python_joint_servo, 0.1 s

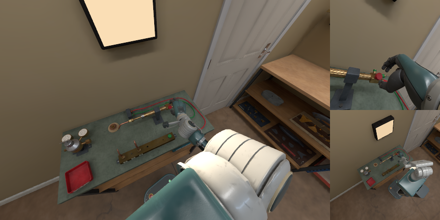R joints -31 21 7 126 -33 -36 70, 430 -322 180, 62 -12 -78, 66 -47 59, 34, tips 15 23 124, 24 72 125, 7 71 125, -10 40 64, -22 40 57. Torso joints 880. Base. Head -35 55. Camera 109 -46 751, 47 -33 -82, -57 -82 0
arm.servo_j([-0.536, 0.369, 0.125, 2.193, -0.575, -0.625, 1.227])
arm.gripper.move(0.034)
arm.move_thumb(0.015, 0.023, 0.124)
arm.move_index(0.024, 0.072, 0.125)
arm.move_middle(0.007, 0.071, 0.125)
arm.move_ring(-0.010, 0.040, 0.064)
arm.move_little(-0.022, 0.040, 0.057)
torso.move(0.880)
base.move(0.000, 0.000, 0.000)
head.move(-0.612, 0.959)

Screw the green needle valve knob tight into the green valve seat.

arm.servo_j([-0.555, 0.392, 0.112, 2.211, -0.544, -0.649, 1.208])
arm.gripper.move(0.036)
arm.move_thumb(0.015, 0.021, 0.124)
arm.move_middle(0.006, 0.072, 0.125)
arm.move_ring(-0.010, 0.040, 0.066)
arm.move_little(-0.022, 0.040, 0.059)
